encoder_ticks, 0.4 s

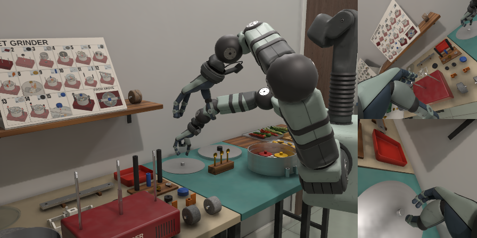R joints 110 28 44 53 33 -18 -55, 700 -296 62, 0 0 -100, 99 11 0, 27, tips 12 20 104, 20 59 106, 5 59 105, -8 34 55. L joints 170 40 64 107 84 -31 -28, 401 211 370, 0 0 -100, -100 0 0, 81, tips 13 10 103, 18 -89 104, 3 -89 105, -11 -90 102. Torso joints 628. Base. Camera 22 1045 573, 45 -86 -23, -89 -45 -2
3295,2361,2547,2648,2427,1840,1426,27,12,20,104,20,59,106,5,59,105,-8,34,55,3983,2501,2774,3270,3003,1691,1725,81,13,10,103,18,-89,104,3,-89,105,-11,-90,102,628,0,0,2048

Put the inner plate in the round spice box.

3241,2359,2547,2650,2383,1878,1438,27,12,19,104,20,59,106,5,59,105,-8,34,55,3983,2501,2774,3270,3003,1691,1726,81,13,10,103,18,-89,104,3,-89,105,-11,-90,102,628,0,0,2048
